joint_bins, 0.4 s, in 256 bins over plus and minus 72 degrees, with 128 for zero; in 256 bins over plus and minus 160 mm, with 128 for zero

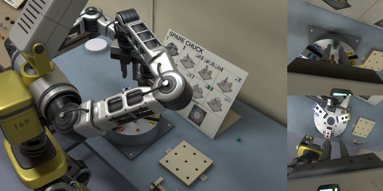R joints 121 37 -85 117 -57 99 -134, 309 -106 323, -1 -1 -100, 62 -79 0, 26. L joints 95 5 -102 82 -83 79 -94, 431 -45 109, 0 0 -100, 17 -99 0, 26. Torso joints 415. Base. Camera -145 -853 1032, 41 61 -68, 82 -57 -1

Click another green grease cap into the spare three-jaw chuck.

119 139 113 114 117 129 145 68 134 143 131 143 131 132 129 60 128 128 128 128
